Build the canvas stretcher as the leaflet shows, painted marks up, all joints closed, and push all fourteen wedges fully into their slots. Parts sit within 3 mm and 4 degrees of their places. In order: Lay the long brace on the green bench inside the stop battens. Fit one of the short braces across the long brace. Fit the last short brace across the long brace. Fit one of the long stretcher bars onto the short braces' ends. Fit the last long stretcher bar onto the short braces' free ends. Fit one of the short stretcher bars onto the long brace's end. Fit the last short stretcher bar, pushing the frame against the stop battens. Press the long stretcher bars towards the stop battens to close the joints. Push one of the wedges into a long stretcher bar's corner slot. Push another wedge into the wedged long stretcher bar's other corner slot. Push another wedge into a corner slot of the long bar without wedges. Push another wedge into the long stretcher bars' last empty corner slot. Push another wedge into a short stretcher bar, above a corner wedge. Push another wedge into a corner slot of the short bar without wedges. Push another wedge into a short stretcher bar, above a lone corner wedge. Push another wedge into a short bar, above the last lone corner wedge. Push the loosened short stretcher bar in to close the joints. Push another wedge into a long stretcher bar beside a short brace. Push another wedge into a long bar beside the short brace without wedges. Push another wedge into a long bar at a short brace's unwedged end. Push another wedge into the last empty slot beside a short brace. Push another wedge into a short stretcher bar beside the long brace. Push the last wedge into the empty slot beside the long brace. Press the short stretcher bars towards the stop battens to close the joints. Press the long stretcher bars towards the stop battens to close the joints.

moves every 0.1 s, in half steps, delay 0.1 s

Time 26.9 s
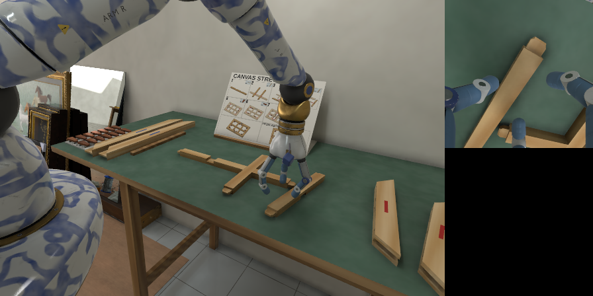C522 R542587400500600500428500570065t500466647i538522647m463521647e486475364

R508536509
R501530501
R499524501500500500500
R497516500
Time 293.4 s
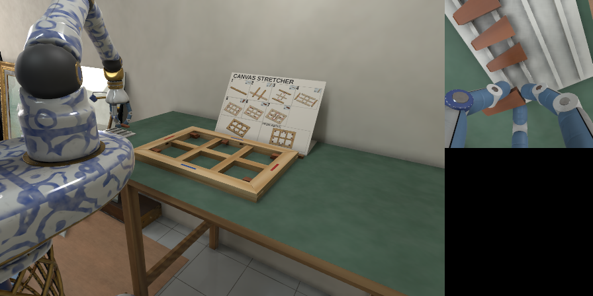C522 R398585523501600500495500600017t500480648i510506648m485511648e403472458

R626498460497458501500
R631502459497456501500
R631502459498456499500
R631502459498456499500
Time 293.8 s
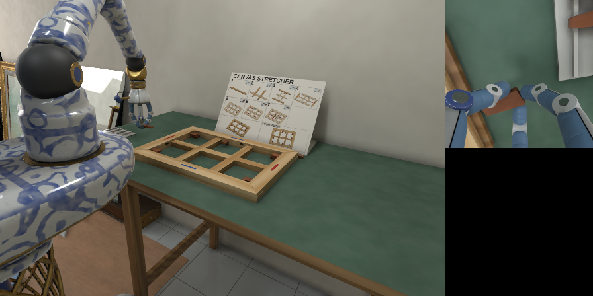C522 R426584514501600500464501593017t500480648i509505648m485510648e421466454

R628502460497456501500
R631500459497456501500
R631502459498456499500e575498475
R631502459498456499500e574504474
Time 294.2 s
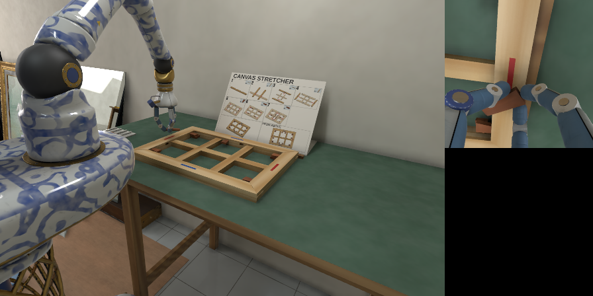C522 R454584505501600499436501577017t500480648i509505648m485510648e438465449

R628502460498456499500
R629502458498456499500
R629500458498456499500
R620502462498460499500
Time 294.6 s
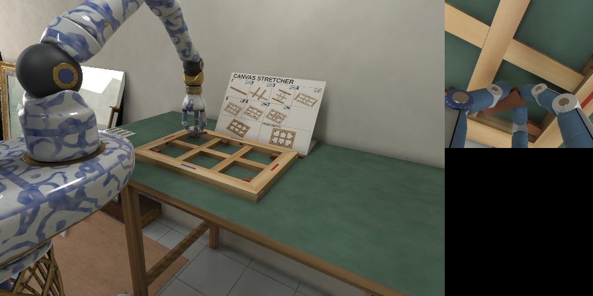C522 R483584495502600499414502551017t500480648i509505648m485510648e455467442

R610502467500464500500
R595506473500468500500
R581512476498472499500
R556532484498480499500
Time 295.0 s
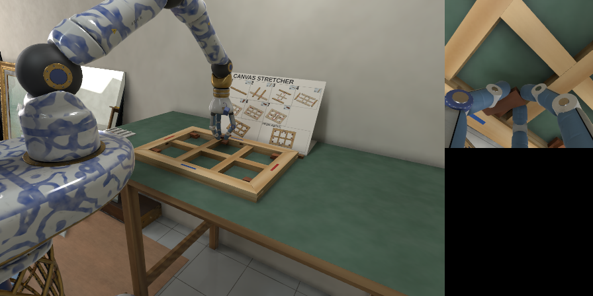C522 R506585488502600499404502527017t500480648i509505648m485510648e468474436

R530548492501490498500
R511536497501496498500
R502514501
hold
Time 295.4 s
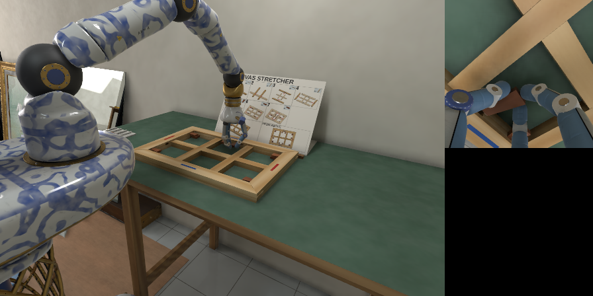C522 R512592486502600499402502520017t500480648i509505648m485510648e472479436

hold
R501506505503502502500
R506512510507502504500
R506512513505502503500
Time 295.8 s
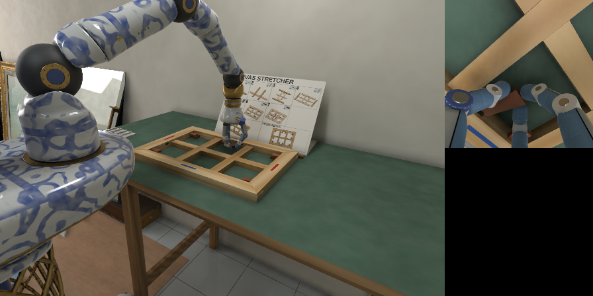C522 R512592487502600500402502520017t500480648i509505648m485510648e472479436

R506508513
R506502510
R507502509
R508502510499500502500
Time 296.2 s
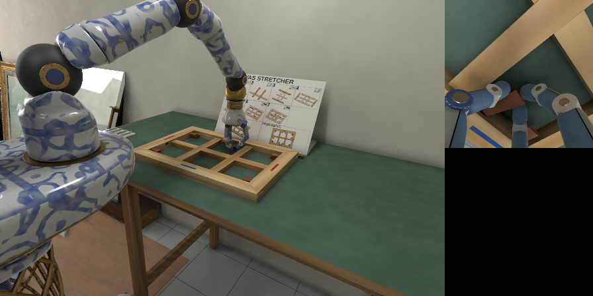C522 R513594489501600502402500521017t500480648i509505648m485510648e474482436

R509502512498500503500
R509500512
R507502511
hold
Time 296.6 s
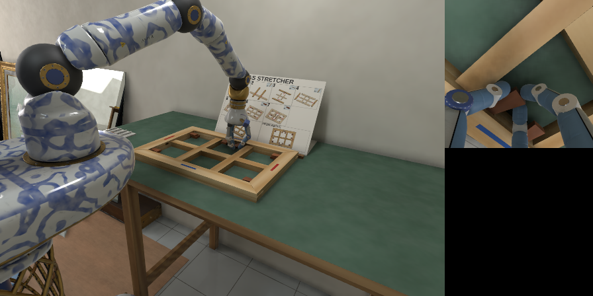C522 R515594491499600502402499521017t500480648i509505648m485510648e475485437

hold
hold
Rt500498500i501501500m499501500
hold
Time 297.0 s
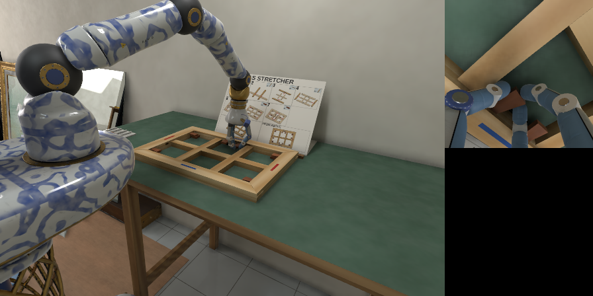C522 R516594491499600502402499521018t500479648i509506648m485511648e475486437

hold
Ri501501500m499500500
Ri501500500m498500500
Rt500501499i501500500
Ri501500500m498500500
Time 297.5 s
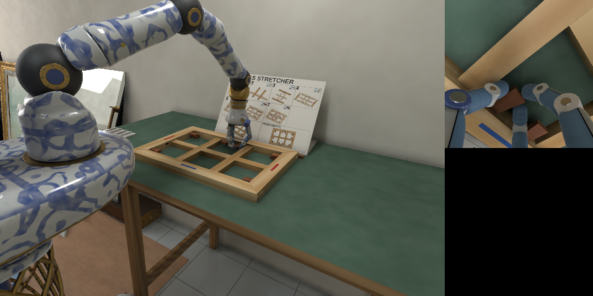C522 R516594491499600502402499521020t500478648i511507648m483511648e475486437

Ri501501500
Ri501501500m498500500
Ri501501500
Ri501501500
Ri501501500m499501500
R501498503i507504499m500500499
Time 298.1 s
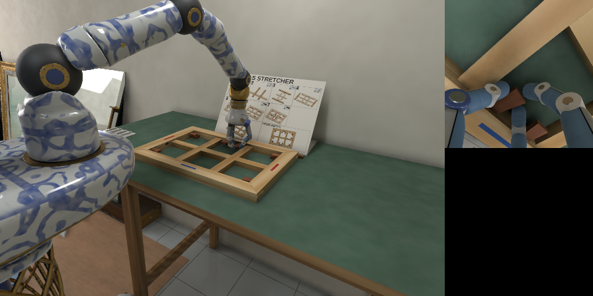C522 R516594491499600502402499521022t500479647i512507648m481511648e475486437

R501486503i507504499
R497476501
R477480496497508501500
R458492492496516500500
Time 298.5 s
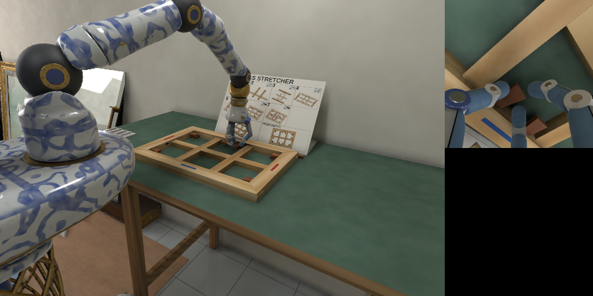C522 R515591491499600502402499522027t500479647i519511647m481511647e473482437

R461504495497518498500
R475512504498516499500
R489520507
R499522506
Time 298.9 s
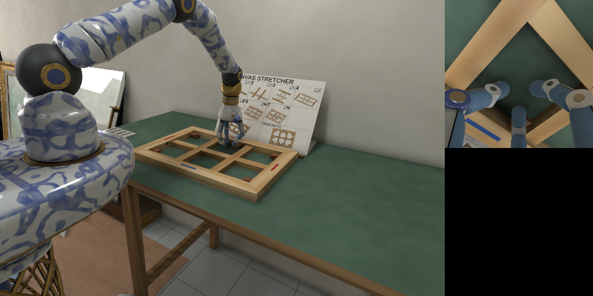C522 R509591490500600500405500533028t500479647i519512647m481511647e470479438

R503516506
R506506506
R509500505
R510500503
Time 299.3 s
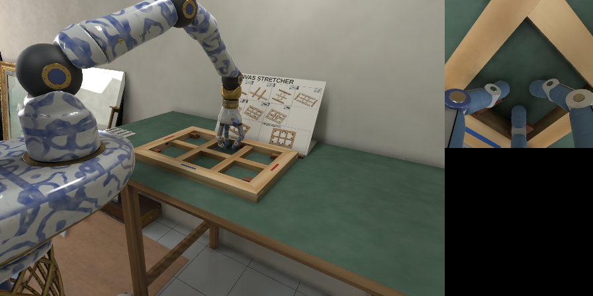C522 R509594491499600500406500533028t500479647i519512647m481511647e471482439

R510500503
R510500503
R509500505
R506500506
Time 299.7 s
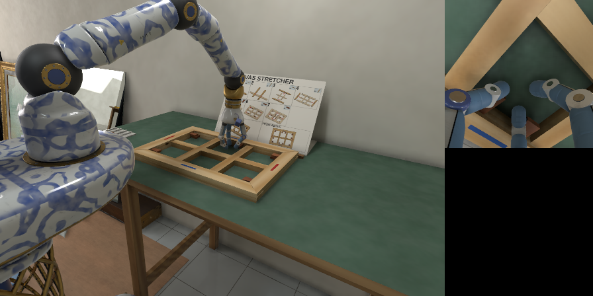C522 R511594491499600500406500533028t500479647i519512647m481511647e472483439

R504500509
R504500509
hold
R500500504
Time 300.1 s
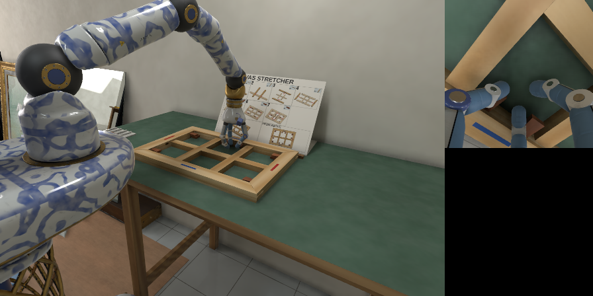C522 R513594492499600500406500533028t500479647i519512647m481511647e472484439

R496498502
R491492499
R481480500
R473470503
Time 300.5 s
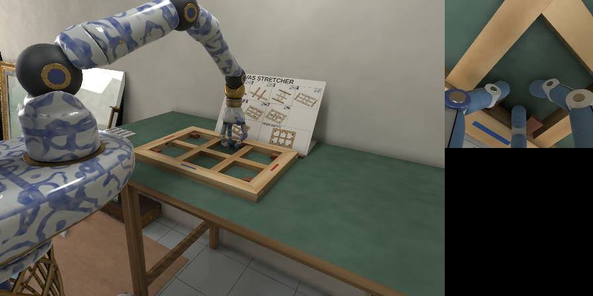C522 R511592492500600500406500534028t500479647i519512647m481511647e471481439

R480480502
R492494502
hold
hold
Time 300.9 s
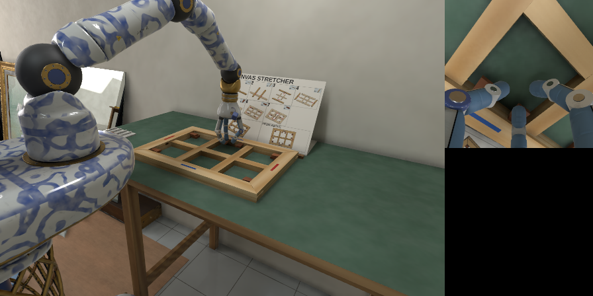C522 R508589492500600500406500533028t500479647i519512647m481511647e469478438

R476482509500508500500
R449468516500516500500
R416474525498526499500
R394492530498534499500
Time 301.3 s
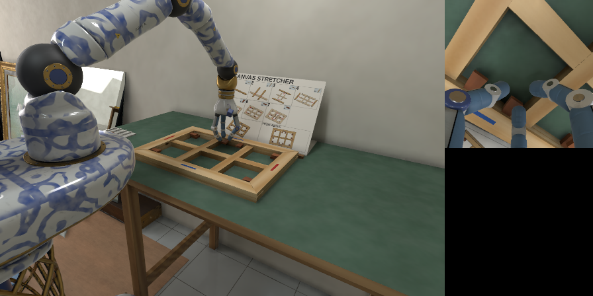C522 R501584494500600500409500541028t500479647i519512647m481511647e463472440

R380500534500538500500e428468532
R376502536500538500500
R375502535498538499500
R377502534498540499500
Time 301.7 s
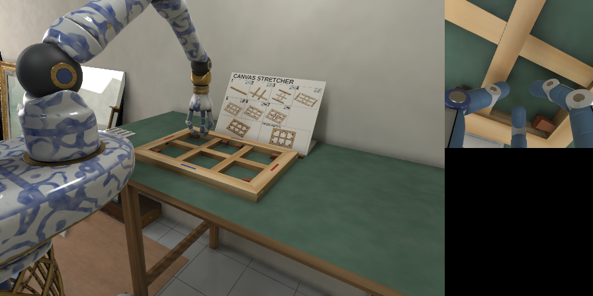C522 R475584500500600500424500565028t500479647i519512647m481511647e447466447

R377500534500540500500
R375500535500538500500
R374500537500538500500
R376502536500540500500
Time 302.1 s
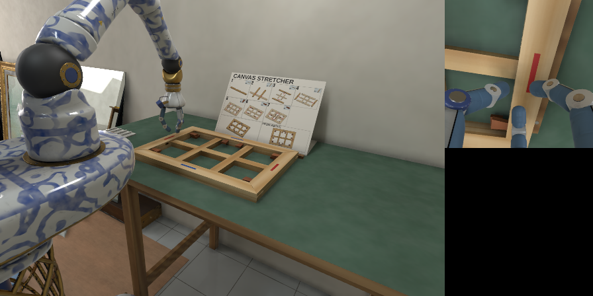C522 R451584506501600500443500582028t500479647i519512647m481511647e434464450

R376502536498540499500
R376502536500538500500
R377502534500538500500
R381502532500538500500
